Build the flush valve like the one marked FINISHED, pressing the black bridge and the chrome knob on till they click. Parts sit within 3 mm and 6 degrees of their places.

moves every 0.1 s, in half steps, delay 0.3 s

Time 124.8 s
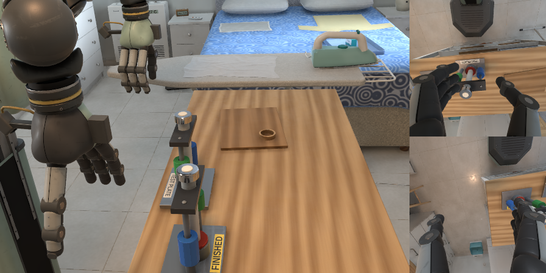C529 R453586362499600500520500598126t500425645i523574647m500574647r477574647e380498361 L459590490500600500530500596070t500544645i523457647m500457647r477458647e468499562

done
